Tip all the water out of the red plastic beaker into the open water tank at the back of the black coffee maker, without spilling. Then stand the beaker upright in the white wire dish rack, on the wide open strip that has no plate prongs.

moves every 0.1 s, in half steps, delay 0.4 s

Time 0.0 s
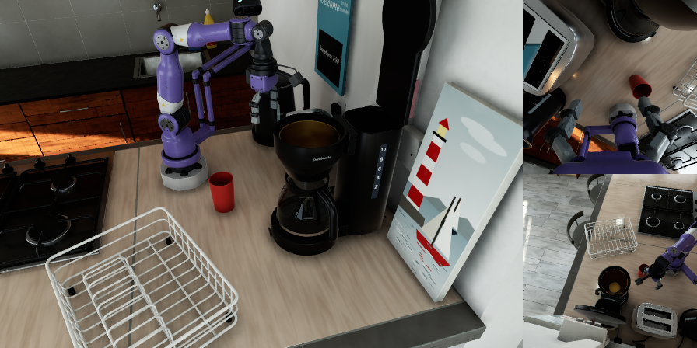C537 R497607457500600500449500414082

hold
R500504500500502500500
R502510501499508497500
R502520501498516496500
R503530499496526495500
R502536497493532496500
R499538494490534496500
R496538495490532496500
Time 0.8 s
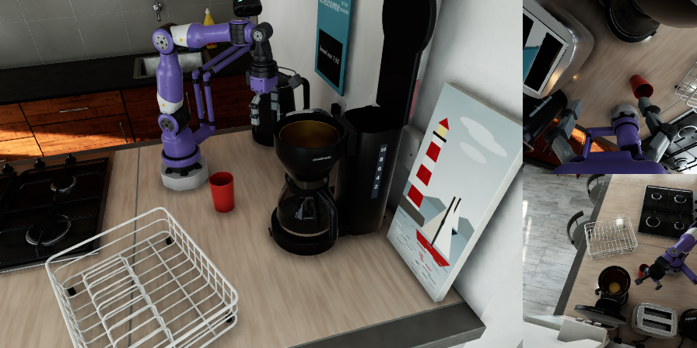C537 R497609457501600500446500416082

R495536497488532497500
R493534496486532496500
R490534494485532498500
R489532495484532500500
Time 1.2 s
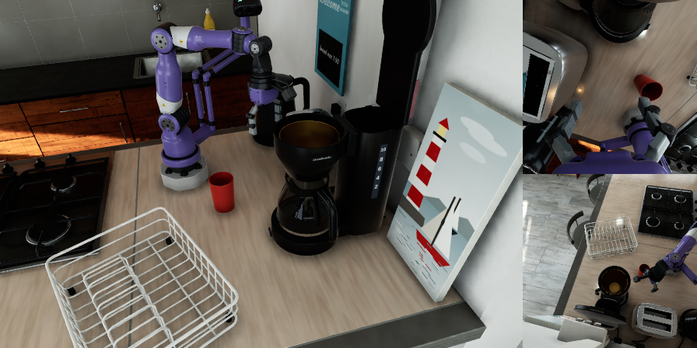C537 R497617457503600493427498432082

R488530497484530500500
R485530498482530498500
R483528497482530498500
R480526497482530498500
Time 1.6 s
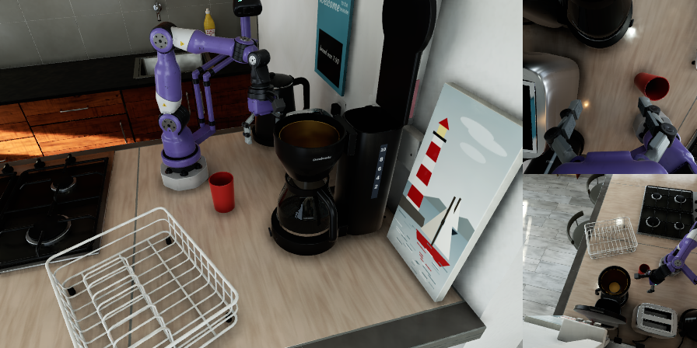C537 R496624455503599483414494450082

R479526499479530499500
R479524499479528499500
R477522500479528499500
R476520501479528499500
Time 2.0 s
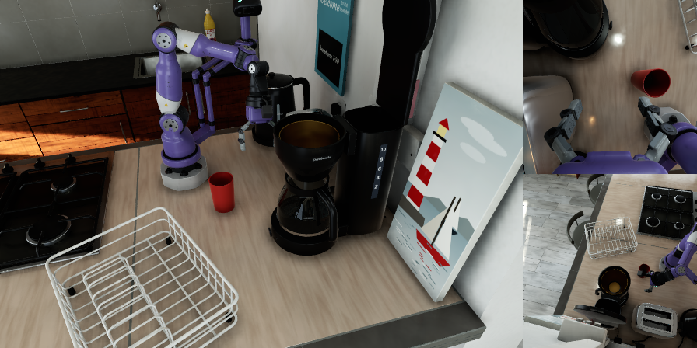C537 R492631455498595468404489475082

R473520502479528499500
R473520502478528501500
R472518504478528501500
R469516505478526498500
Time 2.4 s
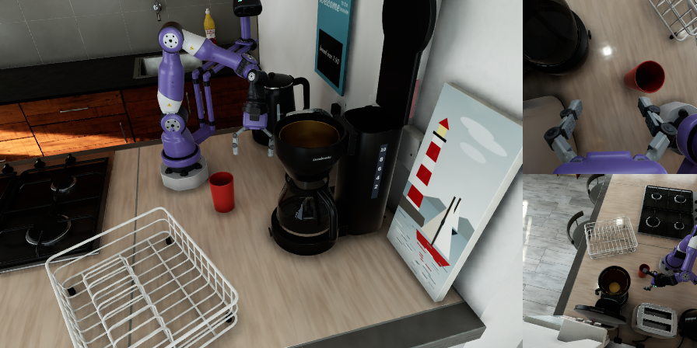C537 R488636454491590456401488497082

R467516503478526498500
R469514505478526498500
R469512505478524498500
R474510505481520500500
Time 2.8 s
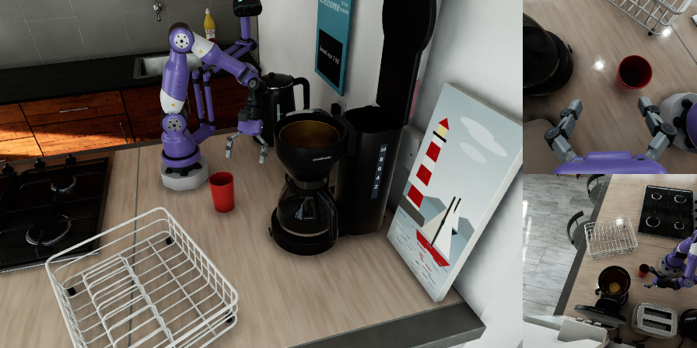C537 R481640455481581445403490520082

R482506503488514500500
R492502502496508500500
hold
R500500500500500500500
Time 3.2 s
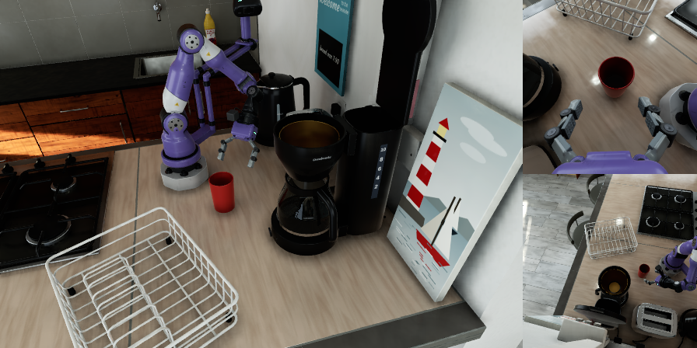C537 R474644456469570435409498541082

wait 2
R495508492
R489520479
R481534465
R476546455
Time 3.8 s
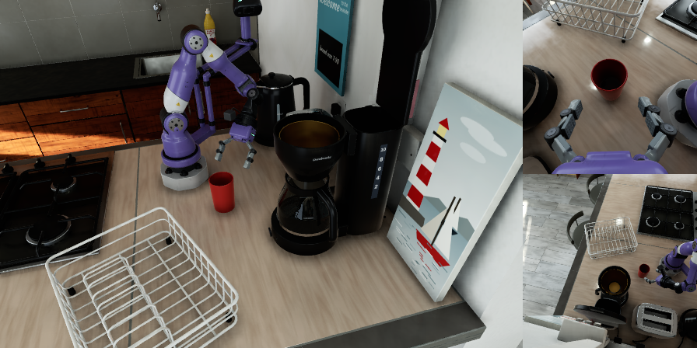C537 R472644456466567434411500546082

R476550455
R478544459
R484532469
R488518481
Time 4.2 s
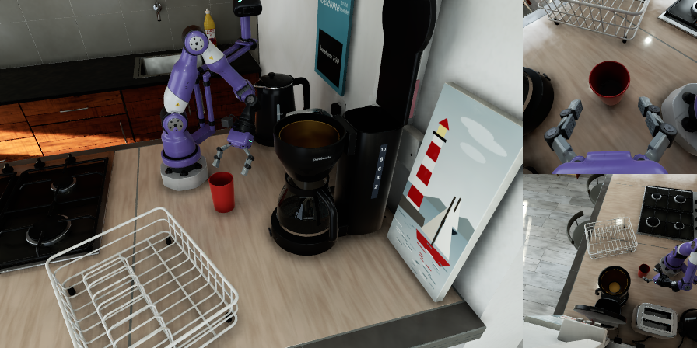C537 R470649452466567434411500546082

R494508491
hold
hold
R500500500500500500480
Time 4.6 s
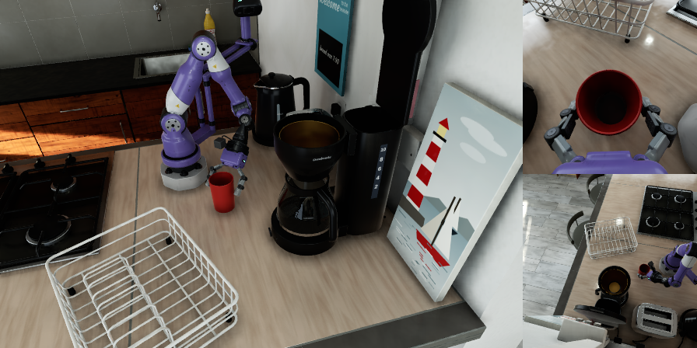C537 R465658443466567434411500546082

hold
hold
hold
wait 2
R500502500500500500495
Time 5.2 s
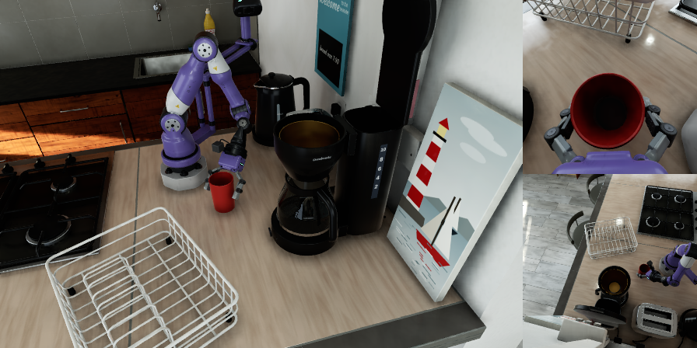C537 R464659442466567434411500546082

hold
hold
hold
R501490498
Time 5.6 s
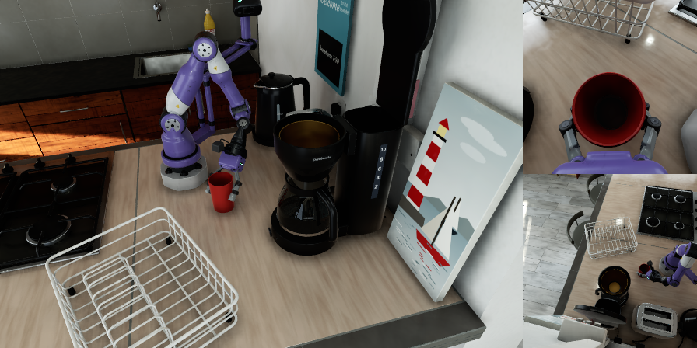C537 R464659442466567434411500546064

R501474498
R506452499500494500500
R518432502499488502500
R543426503499478502500
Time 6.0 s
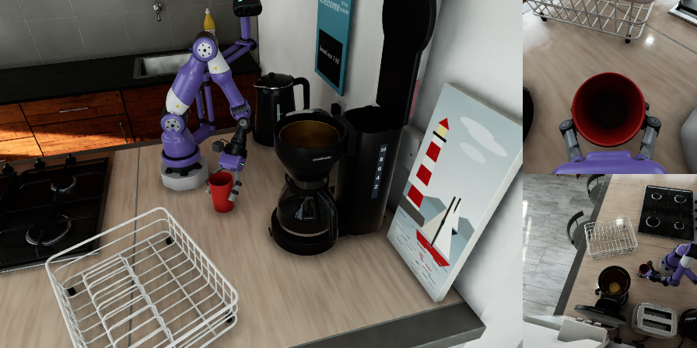C537 R464659442466567434411500546063

R567428506500470500500
R578430510498464499500
R580430511497462501500
R579428513497462501500
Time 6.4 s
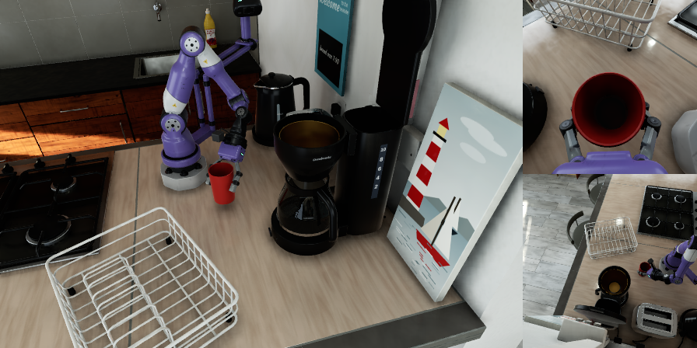C537 R466649442469567433409500542063

R578428515498462499500
R576428518498462499500
R575428520498462499500
R575428520498460499500
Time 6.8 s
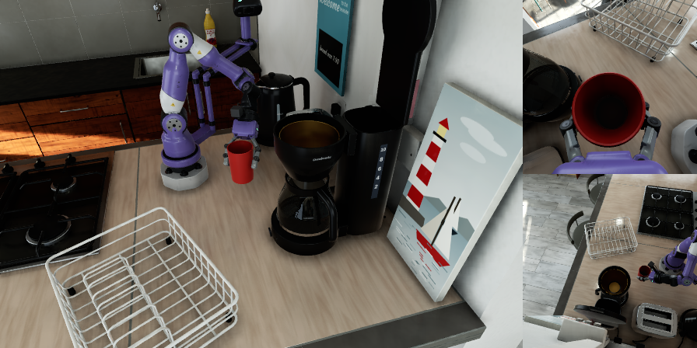C537 R482633444487567427402500517063

R574428517498460499500
R575428515498462499500
R574428513498462499500
R574430510498462499500
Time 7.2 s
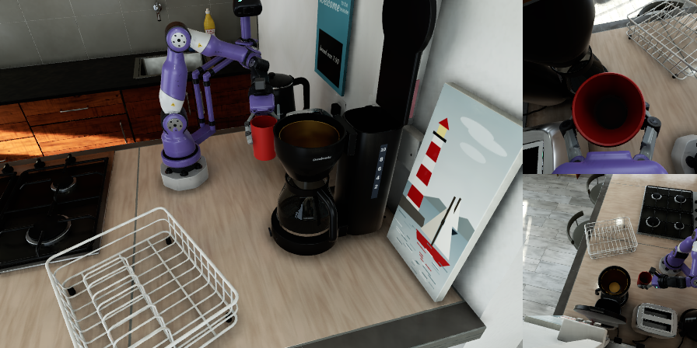C537 R498617448508567427401500489063

R573432507499460497500
R568434500498460499500
R565434490496462500500
R559438477493464500500
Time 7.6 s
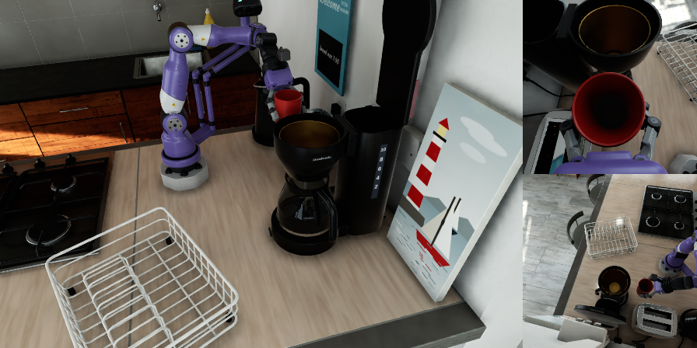C537 R514602452528568432408500461063

R552442464487464502500
R544452452481466505500
R536462445477472507500
R533474443473476509500
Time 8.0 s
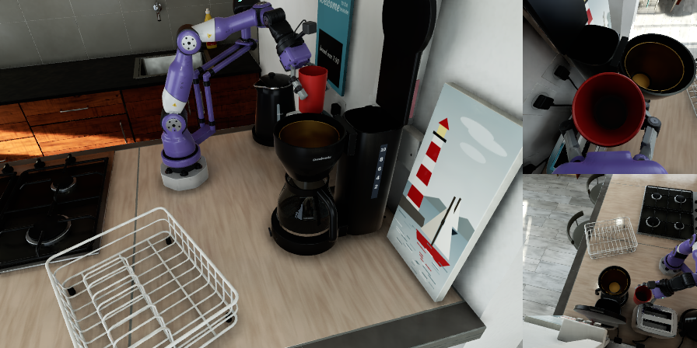C537 R529587451546567443423499437063

R531484442469478512500
R527490444469480512500
R525494447471482513500
R522498453472484511500
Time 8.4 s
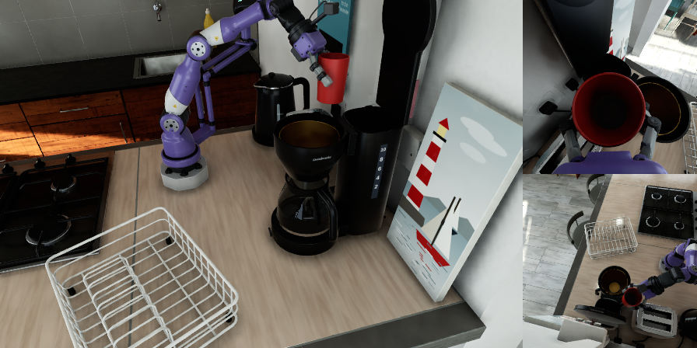C537 R538577442557563448441488420063

R520500460475488510500
R514500473483492508500
R509500485490494505500
hold
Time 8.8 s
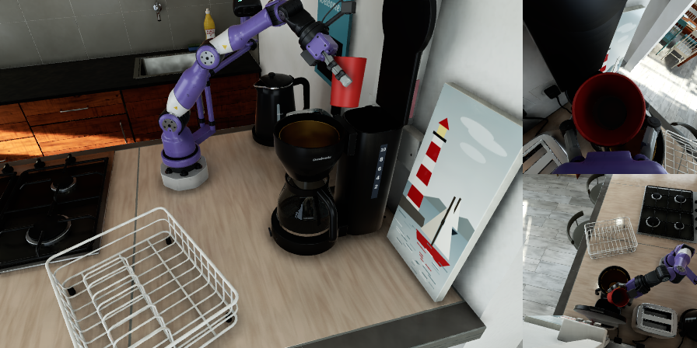C537 R544575430560557444456465417063

hold
hold
R502502492494498501500
R508504484490496505500
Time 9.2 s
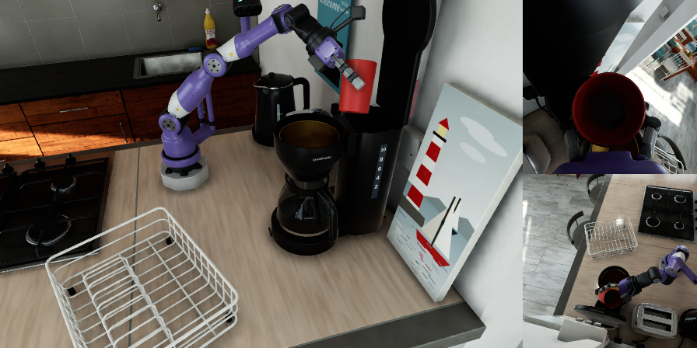C537 R547575423561553441465451420063

R514508473483492508500
R519512465476488513500
R520512463473484517500
R519512469472484518500
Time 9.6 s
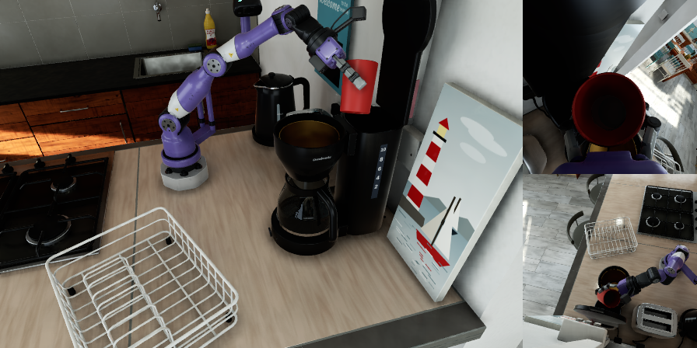C537 R548575422561552440466449421063

R519512481474484519500
R517510492474484519500
R513508498476486520500
R510506504476488520500
